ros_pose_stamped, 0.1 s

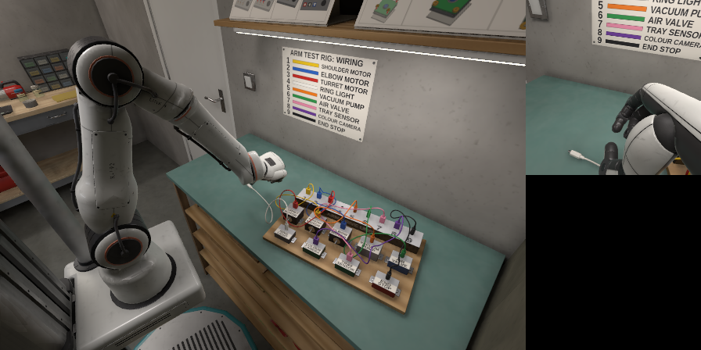R 553 202 102, 1 51 -86, 98 17 11, 9, tips 24 45 154, 25 89 157, 9 62 105, -14 57 94, -30 56 85. Base. Camera 162 -526 731, 39 70 -60, 85 -53 -7
pose: {position: {x: 0.5530, y: 0.2021, z: 0.1020}, orientation: {x: -0.612, y: -0.746, z: -0.207, w: 0.165}}
gripper: {position: 0.0090}
thumb: {thumb_x: 0.0244, thumb_y: 0.0450, thumb_z: 0.1544}
index: {index_x: 0.0249, index_y: 0.0890, index_z: 0.1569}
middle: {middle_x: 0.0092, middle_y: 0.0617, middle_z: 0.1055}
ring: {ring_x: -0.0140, ring_y: 0.0568, ring_z: 0.0936}
little: {little_x: -0.0301, little_y: 0.0556, little_z: 0.0845}
base: {forward: 0.0000, left: 0.0000, turn_left: 0.000}

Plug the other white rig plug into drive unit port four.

pose: {position: {x: 0.5469, y: 0.2345, z: 0.0694}, orientation: {x: -0.637, y: -0.719, z: -0.208, w: 0.186}}
index: {index_x: 0.0249, index_y: 0.0887, index_z: 0.1568}
middle: {middle_x: 0.0091, middle_y: 0.0621, middle_z: 0.1049}
ring: {ring_x: -0.0142, ring_y: 0.0570, ring_z: 0.0937}
little: {little_x: -0.0297, little_y: 0.0555, little_z: 0.0846}
base: {forward: 0.0000, left: -0.0001, turn_left: 0.000}
